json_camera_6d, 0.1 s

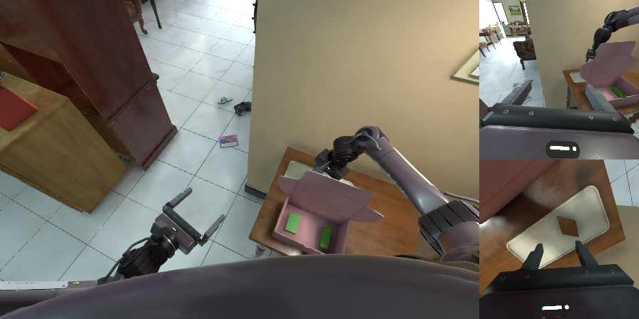R 325 64 854, 0 46 89, -60 -71 37, 64. L -99 127 601, 57 -52 63, 79 57 -24, 110. Base. Camera 1623, 0 -54 -84
{"right": {"position": [0.325, 0.064, 0.854], "rotation": [-0.799, 0.533, -0.277, -0.601, -0.710, 0.368], "gripper": 0.064}, "left": {"position": [-0.099, 0.127, 0.601], "rotation": [0.235, -0.635, -0.735, 0.785, 0.570, -0.241], "gripper": 0.110}, "base": [0.000, 0.000, 0.000]}

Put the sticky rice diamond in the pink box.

{"right": {"position": [0.291, 0.058, 0.865], "rotation": [-0.708, 0.599, -0.374, -0.706, -0.600, 0.376], "gripper": 0.061}, "left": {"position": [-0.099, 0.127, 0.601], "rotation": [0.234, -0.634, -0.737, 0.785, 0.570, -0.242], "gripper": 0.110}, "base": [0.000, 0.000, 0.000]}
